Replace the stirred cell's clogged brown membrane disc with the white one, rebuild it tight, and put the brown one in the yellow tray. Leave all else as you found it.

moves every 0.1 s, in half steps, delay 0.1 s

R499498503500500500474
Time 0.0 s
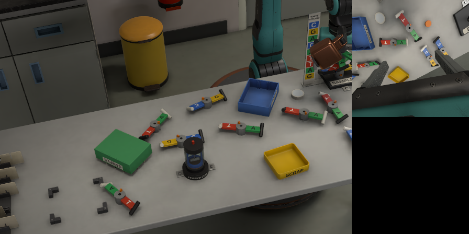C541 R596757592500600500598500481110

R490500498500504500500
R476502491500510500500
R446506478500520500500
R416510464500532500500
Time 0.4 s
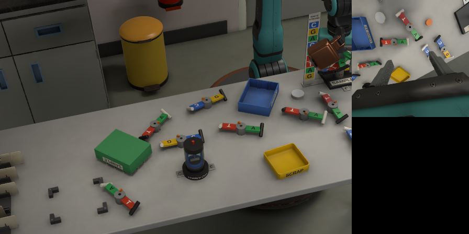C541 R594757592500600500598500478084

R391512453500542500500
R377514446500548500500
R372516444500550500500
R369516443498550501500
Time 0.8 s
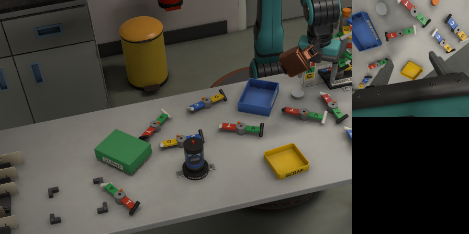C541 R577759584501600500590500457084

R369516443499550503500
R369516443499550503500
R371518442501552502500
R371516442499552503500
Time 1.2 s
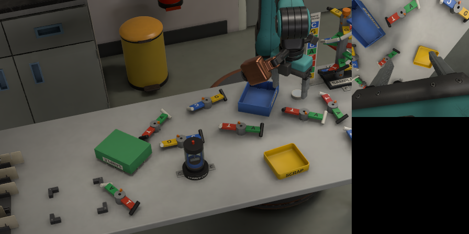C541 R556762574501600500575500434084

R371516442499552503500
R369516443499550503500
R369516443500550500500
R368518441500550500500
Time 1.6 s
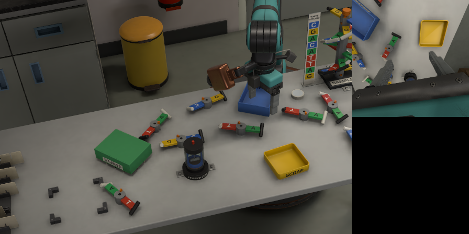C541 R536765565500600500553500415084

R371516442500550500500
R371516442499550503500
R371516442499550503500
R371518442499550503500
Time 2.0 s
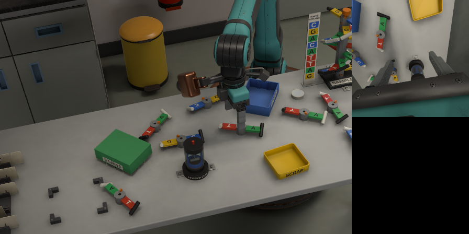C541 R515768555501600500527500404084

R373518443500550500500
R376516444500550500500
R393514452500544500500
R415510462501534502500
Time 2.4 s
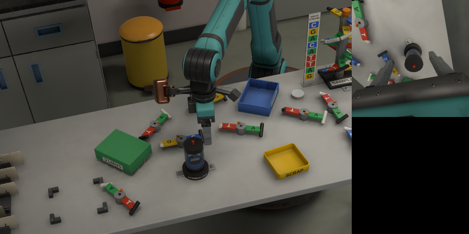C541 R495771546501600500500500400084

R445506476501522502500
hold
hold
hold
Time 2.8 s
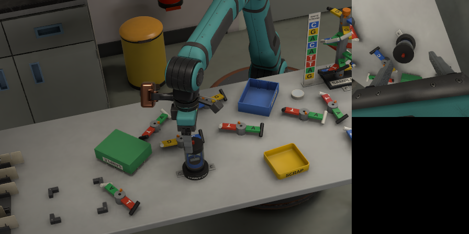C541 R485773541500600500487501401084

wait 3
R503496503
R503494503
hold
hold
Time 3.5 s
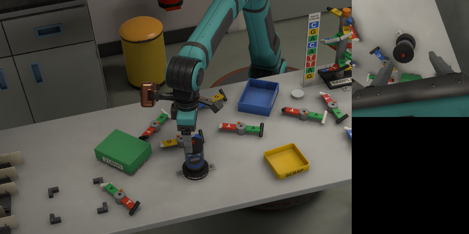C541 R485773541500600500487500401084

hold
R503498501498504501500
R503498501498524501500
R503498503500552500500
R502496504500588500500
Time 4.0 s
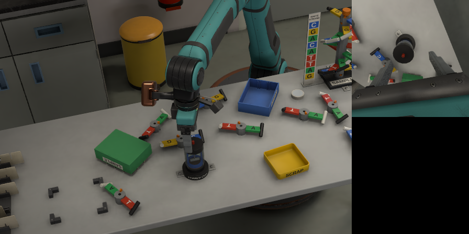C541 R485773541500600500481500402084

R501496502500616500500
R501496502500634500500
R503496501500640500500
R503498501500644500500
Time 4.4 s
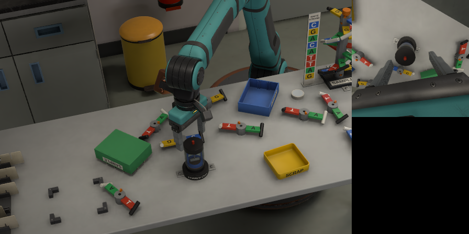C541 R485773541500600500427500432084

R503500503500638500500
R503508507500608500500
R503518512500572500500
R506532519499548498500
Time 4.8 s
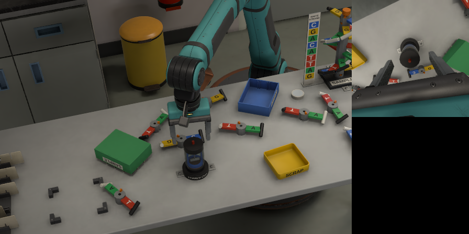C541 R486773542499600500400499496084

R506540524499538498500
R506542524499534498500
R507536521500530500500
R506524513
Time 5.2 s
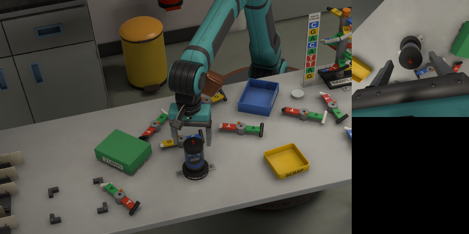C541 R486780545500600500402500518084

hold
hold
hold
hold
R501504502500500500484
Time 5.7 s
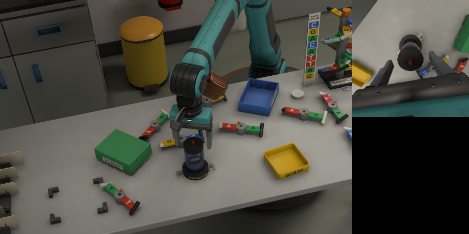C541 R487782546500600500403500524084

R501514502
R501528502500502500500
R501538502
R501538502500502500500
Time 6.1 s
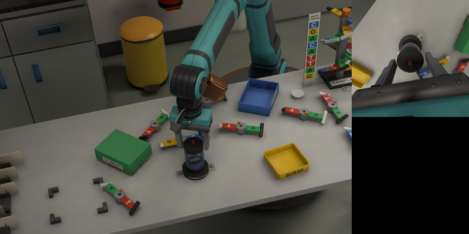C541 R487784546500600500403500524068

R501532502
hold
R503508501
R503500501
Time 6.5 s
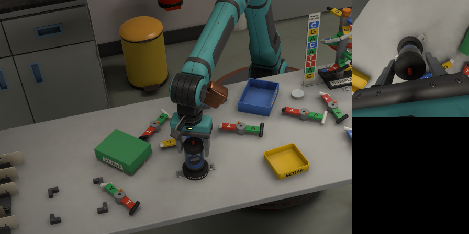C541 R486790546500600500403500525068

R503498501500500500460
R503498501500500500460
R501498502500500500460
R501498502500500500490
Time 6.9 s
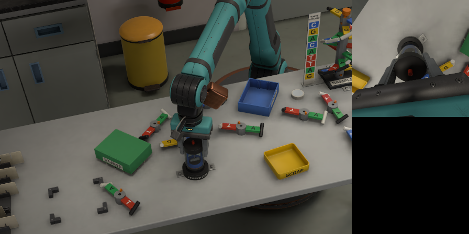C541 R487791546500600500403500525057

R501498502500496500490
R501498502500476500490
R501496502500450500500
R501496502500412500500
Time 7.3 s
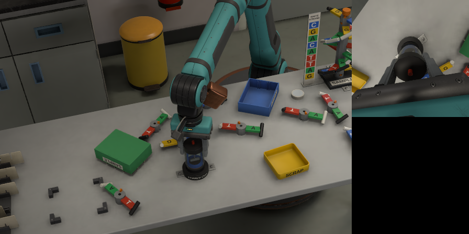C541 R487791546500600500402500520057

R501496502500384500500
R501496502500366500500
R503496501500360500500
R503496501500358500500
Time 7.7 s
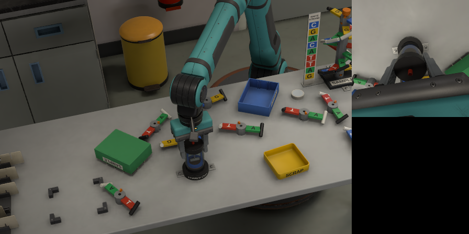C541 R487791546500600500409500460057

R503496501500358500500
R501496502500358500500
R501496502500358500500
R501496502500358500500
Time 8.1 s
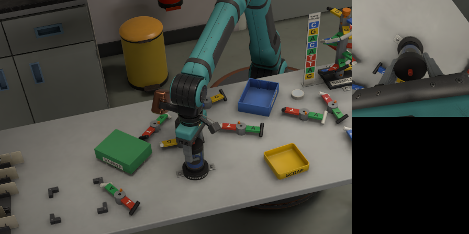C541 R487791546500600500465500406057

R501496502500358500500
R501496502500358500500
R503496501500358500500
R503496501500358500500
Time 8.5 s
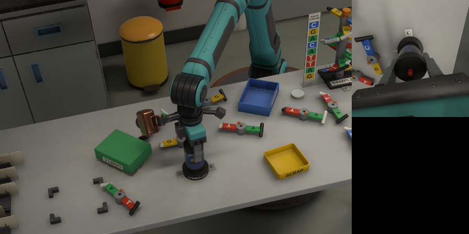C541 R487790546500600500542500409057

R501496502500358500500
R501496502500358500500
R501496502500358500500
R501496502500358500500
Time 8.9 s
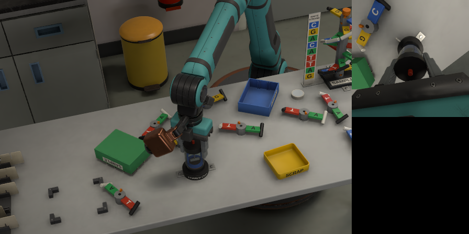C541 R487790546500600500594500466057

R501496502500358500500
R501496502500358500500
R501496502500358500500
R501496502500358500500
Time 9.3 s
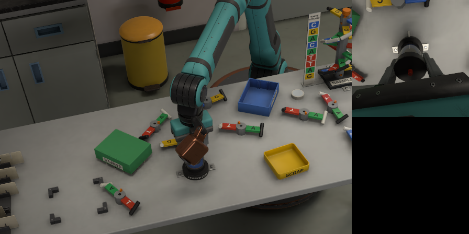C541 R487790546500600500590500543057

R501496502500358500500
R501496502500358500500
R501496502500358500500
R501496502500358500500
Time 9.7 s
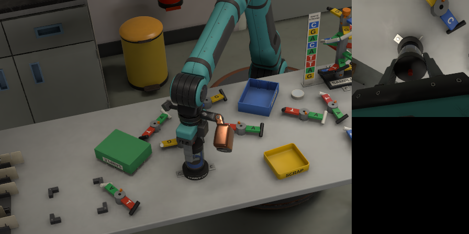C541 R487790546500600500533500595057

R501496502500358500500
R501496502500358500500
R501496502500362500500
R501496502500378500500
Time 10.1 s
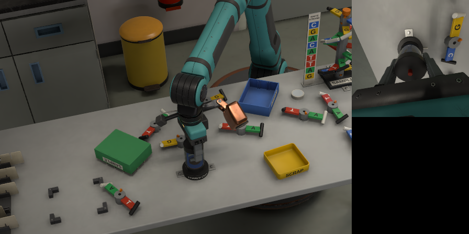C541 R487790546500600500456500590057

R501496502500402500500
R501496502500436500500
hold
hold
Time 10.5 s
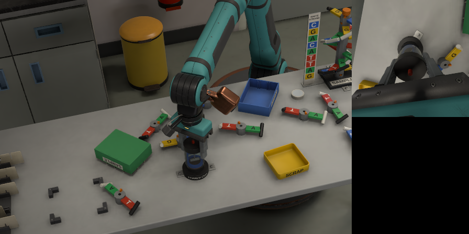C541 R487790546500600500417500555057

hold
hold
hold
R501496502500504500510
R501496502500512500500
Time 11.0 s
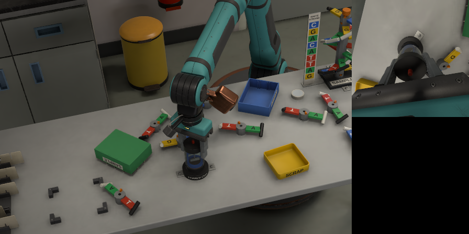C541 R487790546500600500415500553058

R501498502500532500500
R503498501500554500500
R503498501500586500500
R503498501500612500500
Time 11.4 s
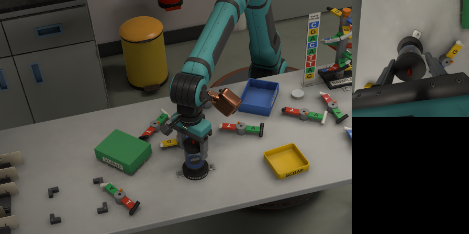C541 R486790546500600500427500568067

R503498501500630500500
R501498502500638500500
R501496502500640500500
R501496502498640501500
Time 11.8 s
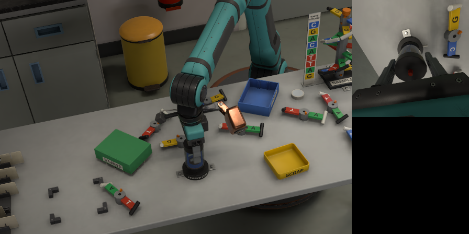C541 R487790546500600500488500599067

R503496501498640501500
R503498501498640501500
R503498501500640500500
R501498502500640500500
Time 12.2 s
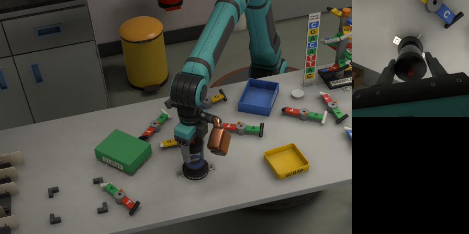C541 R487790546500600500562500579067

R501496502500640500500
R501496502498640501500
R503496501499640503500
R503498501501640502500
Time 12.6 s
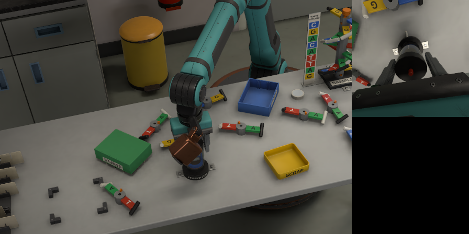C541 R486790546501600500599499512067

R503498501501640502500
R501498502500640500500
R502496504500640500500
R502496504500640500500
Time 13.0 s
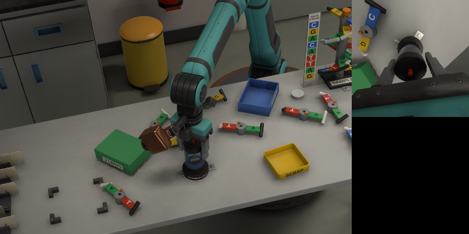C541 R486790546500600500579500438067

R503496501500640500500
R503498501501640502500
R503498501501640502500
R503498501502640499500
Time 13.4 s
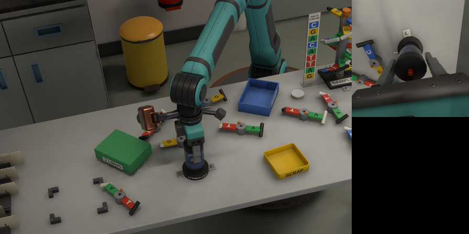C541 R487790546500600500512500401067

R501496502500640500500
R501496502500640500500
R501496502500640500500
R503498501500640500500
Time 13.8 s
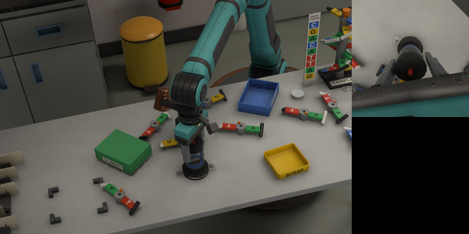C541 R487790546500600500439499421067

R503498501502640499500
R501498502502638499500
R501498502500622500500
R501498502500598500460
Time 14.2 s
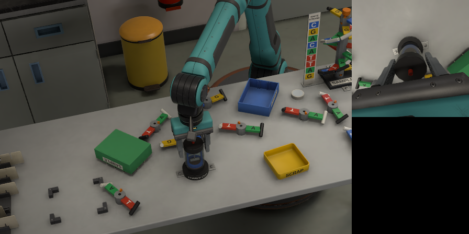C541 R487790546500600500401500486067

R503496501499566498460
R503496501499534498460
R503496501499494498490
R501496502499456498490
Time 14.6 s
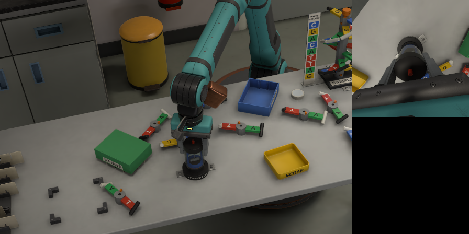C541 R487790546499600500403499523057

R501496502499416498490
R501496502499386498500
R503496501499368498500
R503496501499360498500
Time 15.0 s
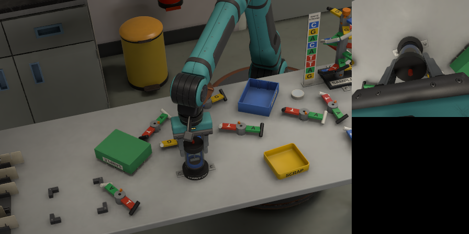C541 R487790546499600500403499478057

R503496501500358500500
R503496501502358499500
R503496501502358499500
R501496502502358499500
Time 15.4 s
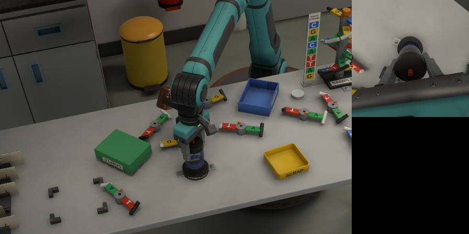C541 R487790546500600500447499415057

R501496502502358499500
R501496502502358499500
R501496502502358499500
R501496502500358500500
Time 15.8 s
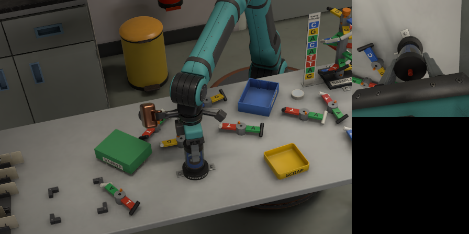C541 R487790546500600499523499403057

R501496502500358500500
R501496502501358502500
R501496502501358502500
R501496502501358502500
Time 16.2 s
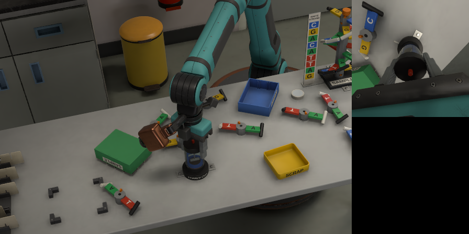C541 R487790546500600500586499448057

R501496502501358502500
R501496502501358502500
R501496502501358502500
R501494502500358500500
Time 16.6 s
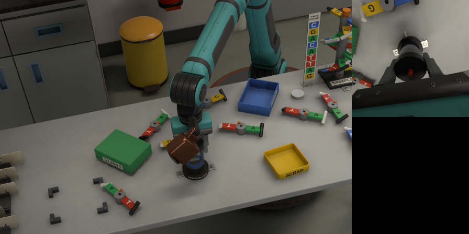C541 R487790546501600500597499525057

R501494502498358501500
R501494502498358501500
R501492502498358501500
R501492502498358501500
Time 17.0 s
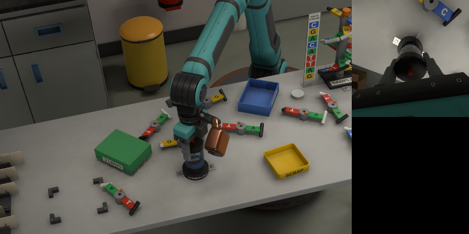C541 R487790546500600500550500586057

R501492502498358501500
R501490502498358501500
R501490502498358501500
R501490502498362501500
